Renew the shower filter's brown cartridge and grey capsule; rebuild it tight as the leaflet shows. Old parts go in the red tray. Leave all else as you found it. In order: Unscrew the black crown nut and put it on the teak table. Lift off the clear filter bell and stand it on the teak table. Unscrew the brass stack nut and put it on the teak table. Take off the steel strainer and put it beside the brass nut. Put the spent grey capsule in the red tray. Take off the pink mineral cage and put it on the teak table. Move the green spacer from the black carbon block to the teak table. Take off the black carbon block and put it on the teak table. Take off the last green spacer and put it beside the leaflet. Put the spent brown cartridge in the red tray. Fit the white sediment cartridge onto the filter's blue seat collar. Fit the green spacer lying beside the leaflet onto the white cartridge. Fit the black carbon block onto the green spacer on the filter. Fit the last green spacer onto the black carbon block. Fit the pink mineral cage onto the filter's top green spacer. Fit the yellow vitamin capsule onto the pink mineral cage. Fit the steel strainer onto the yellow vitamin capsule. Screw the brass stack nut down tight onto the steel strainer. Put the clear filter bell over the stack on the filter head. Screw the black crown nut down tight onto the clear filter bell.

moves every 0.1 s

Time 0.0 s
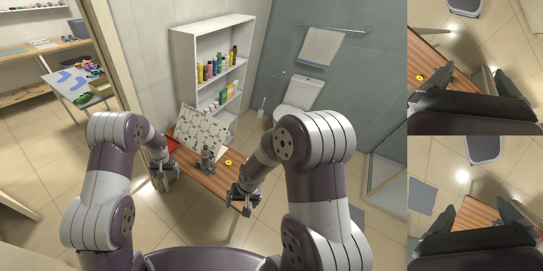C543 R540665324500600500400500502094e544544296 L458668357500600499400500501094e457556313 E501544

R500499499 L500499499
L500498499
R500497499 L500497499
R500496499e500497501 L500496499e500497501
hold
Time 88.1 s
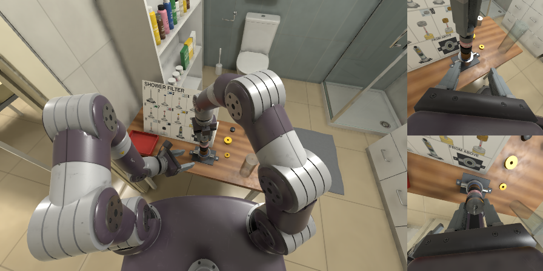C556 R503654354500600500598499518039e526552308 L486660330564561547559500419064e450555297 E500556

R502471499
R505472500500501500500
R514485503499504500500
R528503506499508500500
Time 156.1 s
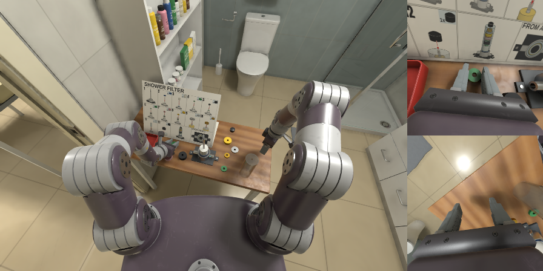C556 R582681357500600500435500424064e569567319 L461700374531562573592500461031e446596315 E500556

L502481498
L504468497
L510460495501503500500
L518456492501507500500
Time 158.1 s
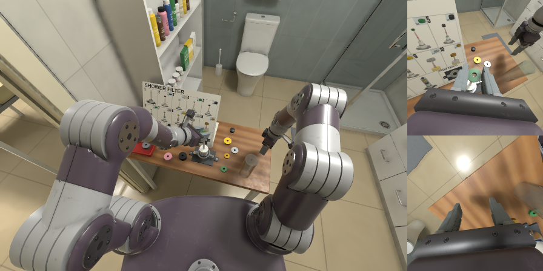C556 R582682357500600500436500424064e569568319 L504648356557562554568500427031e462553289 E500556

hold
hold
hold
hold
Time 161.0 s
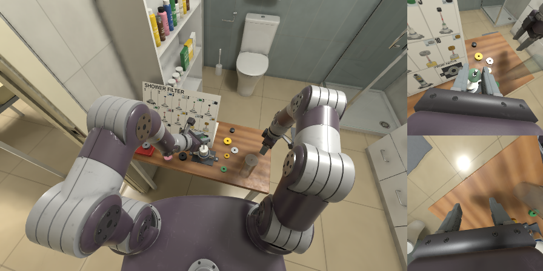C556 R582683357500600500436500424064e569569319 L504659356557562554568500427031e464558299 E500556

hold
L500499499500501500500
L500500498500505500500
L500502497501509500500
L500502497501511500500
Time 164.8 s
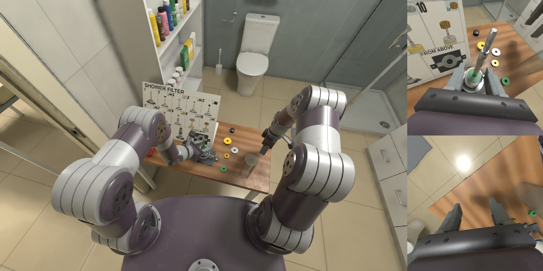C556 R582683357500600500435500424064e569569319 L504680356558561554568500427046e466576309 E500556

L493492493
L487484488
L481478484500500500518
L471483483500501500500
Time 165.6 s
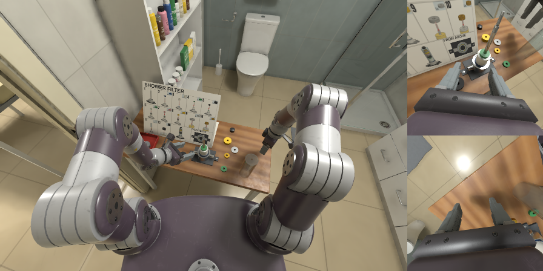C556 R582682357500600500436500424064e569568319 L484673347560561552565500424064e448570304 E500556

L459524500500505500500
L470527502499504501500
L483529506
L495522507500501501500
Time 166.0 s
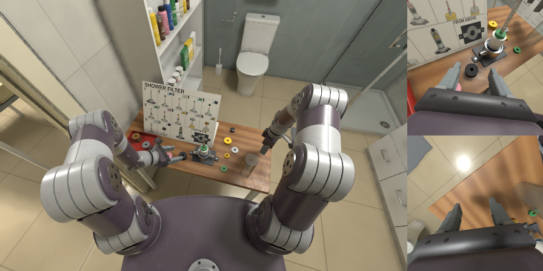C556 R582682357500600500436500424064e569568319 L470685348564561547559500420064e437581309 E500556

L501514505
L502506502
hold
hold
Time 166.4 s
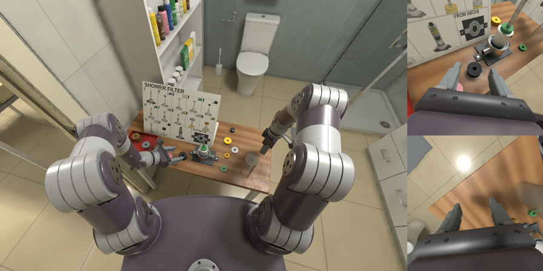C556 R582682357500600500435500424064e569568319 L470689350564562547559500419064e436585311 E500556

L504504502
L509509506
L513516509
L515521509
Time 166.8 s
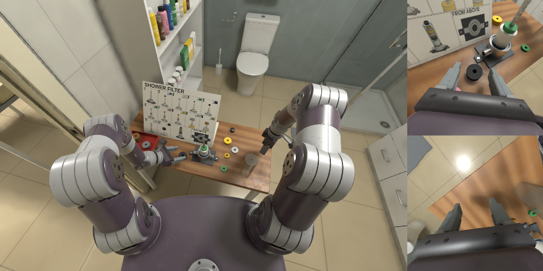C556 R582682357500600500436500424064e569568319 L473693352564562546559500419064e439589314 E500556

L510520506
L503515502
L500508500
hold
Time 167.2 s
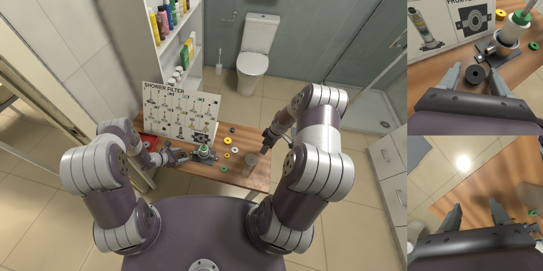C556 R582682357500600500435500424064e569568319 L476700354564562547559500419064e441595316 E500556

hold
hold
L500500499500500500460
L500500499500500500460
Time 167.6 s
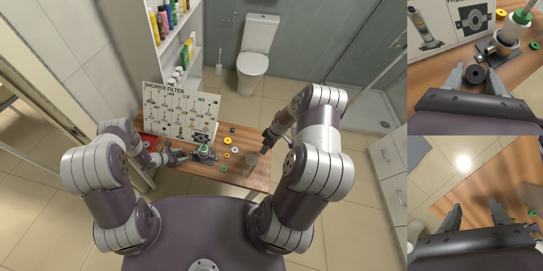C556 R582682357500600500435500424064e569568319 L476700354563562547559500419043e441596316 E500556

L499499499500500500460
L499499499500500500490
L500495500500500500490
L500489500500500500490
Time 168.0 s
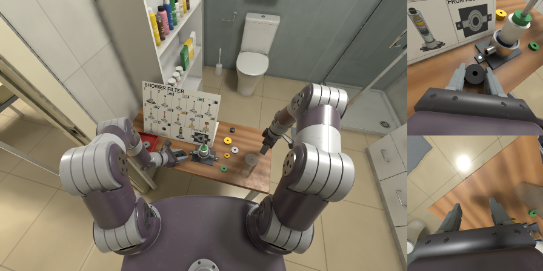C556 R582682357500600500435500424064e569568319 L476699354563562547559500419043e441595316 E500556

L501479499
L503466499
L508456499501499499500
L513451499500498499500
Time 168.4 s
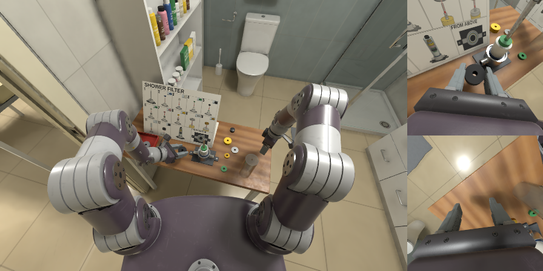C556 R582682357500600500435500424064e569568319 L478684354562562548561501421043e444582312 E500556

L517449500500497499500
L519449500500497499500
L521449500500497499500
L521449500500497499500
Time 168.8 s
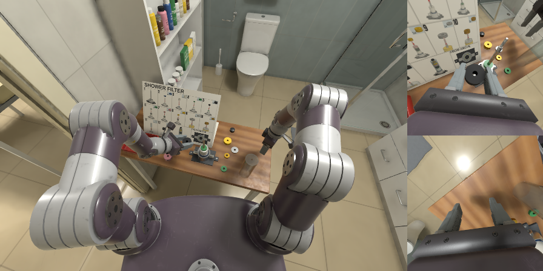C556 R582682357500600500435500424064e569568319 L484665355560562551565500424043e451564302 E500556

Re500500499 L522449500500497499500e515460476
L524451500500497499500
L528461501500498499500
L534476501
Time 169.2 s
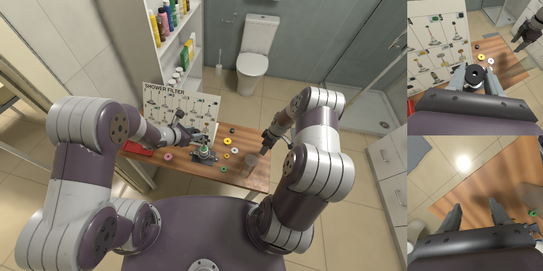C556 R582683357500600500436500424064e569570319 L497646356557562554568500427043e458551291 E500556

L531490500
L518502500
L507508499
L501508499
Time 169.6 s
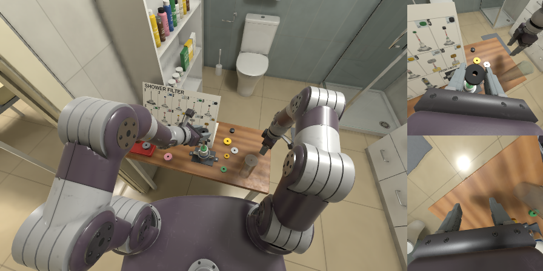C556 R582683357500600500436500424064e569570319 L504647356558562553568500427043e462551290 E500556

L500506499
hold
hold
hold
L499500499
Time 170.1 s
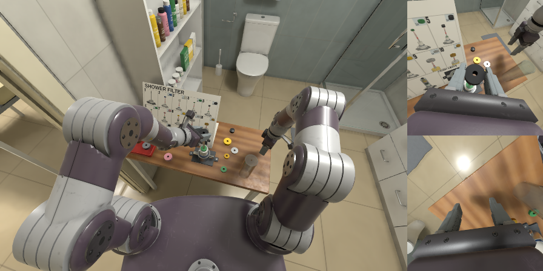C556 R582683357500600500435500424064e569570319 L504649356558562553568500427043e462552291 E500556

L499502499
L499504499e502502505
Re500500500 L499504499e502501508
L500504499e502502506
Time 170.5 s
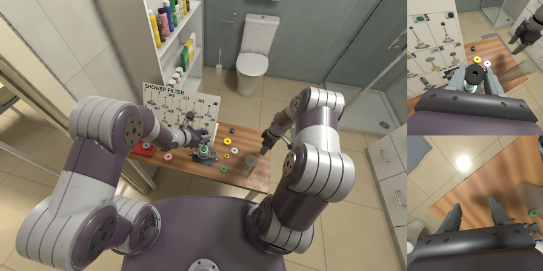C556 R582684357500600500435500424064e569570319 L504651356558562553568500427043e462554293 E500556

L500505499e502504504
L499504499e501504503
L499504499e501503504
L499504499e502503504
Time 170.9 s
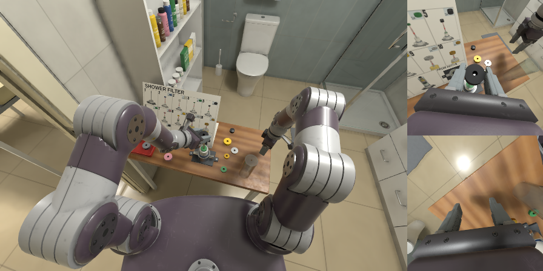C556 R582683357500600500435500424064e569570319 L504653356558562553568500427043e463555295 E500556

L499504499e501503504
L499504499
L500504499
L500505498
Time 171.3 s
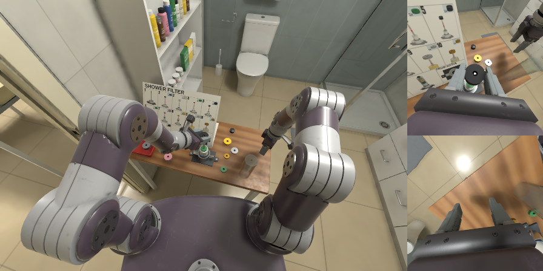C556 R582683357500600500435500424064e569570319 L504655356558562553568500427043e463556296 E500556

L499505498
L499504499
L499504500
L499504499
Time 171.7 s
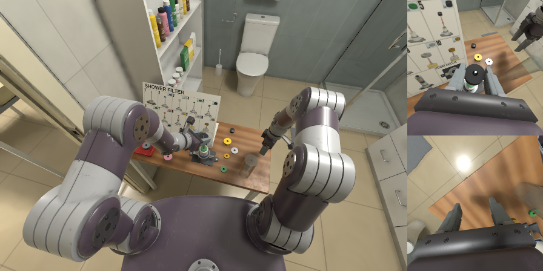C556 R582683357500600500435500424064e569570319 L504658356558562553568500427043e463558297 E500556

L499504499
L500504499
L500504499
L499503499
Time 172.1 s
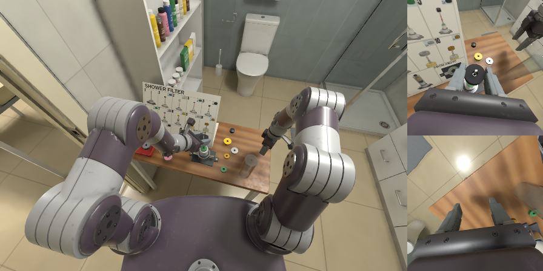C556 R582683357500600500435500424064e569570319 L504660356558562553568500427043e464559299 E500556

hold
hold
hold
L500505499e500507498
L500513499e501512504
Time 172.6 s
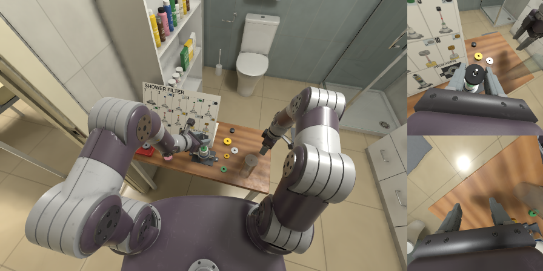C556 R582682357500600500436500424064e569569318 L504660356558562553568500427043e464560299 E500556

L499520499
L499525500
L499528499
L499526499
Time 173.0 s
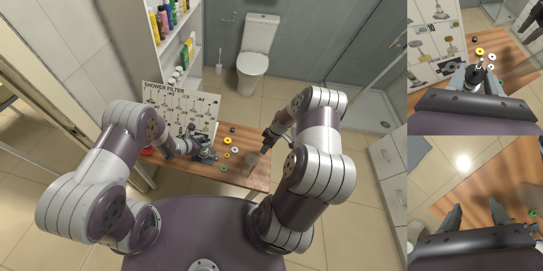C556 R582681357500600500436500424064e569569318 L504669356558562553568500426043e465567304 E500556

L499520499
Re500500501 L499512499501499500500e501513501
L499505499
hold
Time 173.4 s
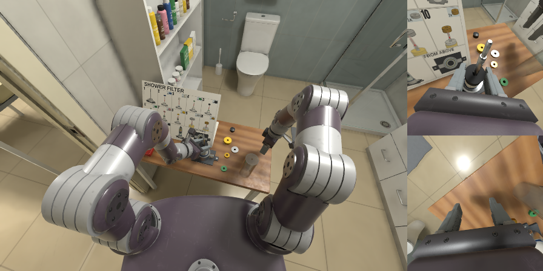C556 R582681357500600500436500424064e569568318 L504675356558561554568500427043e466572306 E500556

hold
hold
L500500499500500500515
hold
hold
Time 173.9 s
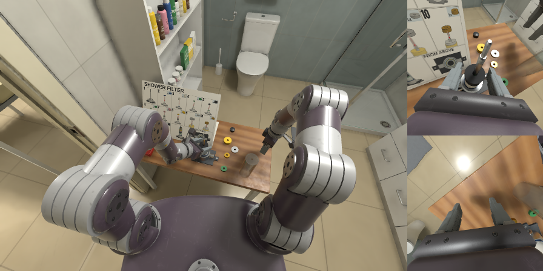C556 R582681357500600500436500424064e569568318 L504675356558561554568500427058e466573306 E500556

hold
L499498498
L496495496
L492490492
L485481485
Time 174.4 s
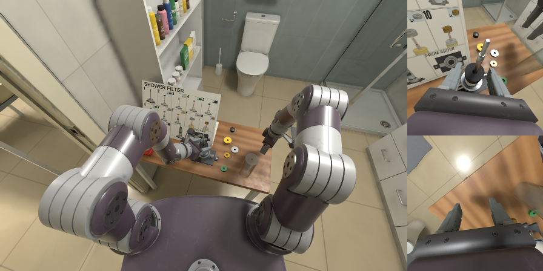C556 R582681357500600500436500424064e569568318 L502673354558561554568500427058e465570304 E500556

L482477477500501500500
L490484465500503500500
L503496457500506500494
L517510460500509500500
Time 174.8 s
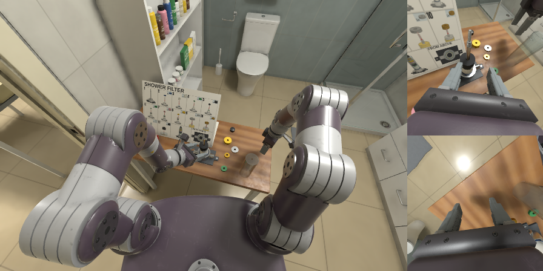C556 R582681357500600500435500424064e569568318 L499667341559561552565501424052e462563297 E500556

L529521468500513500500
L537528480499516500500
L540532488499516499500
L536532495500512499500
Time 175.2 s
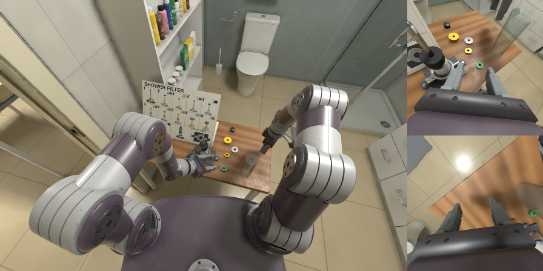C556 R582681357500600500436500424064e569568318 L511676332567562540551500414052e470574301 E500556

L530529499500507500500
L521521501500504500500
L512514502
L504506501
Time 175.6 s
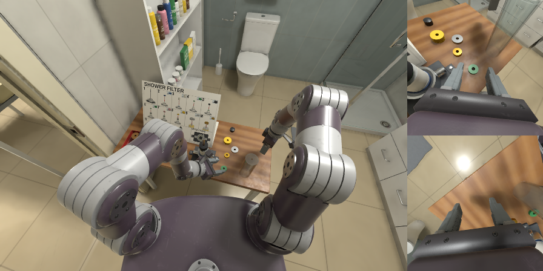C556 R581681357500600500436500424064e568568318 L523688332571562533542500409052e477584304 E500556

hold
hold
L504504501
L509510504
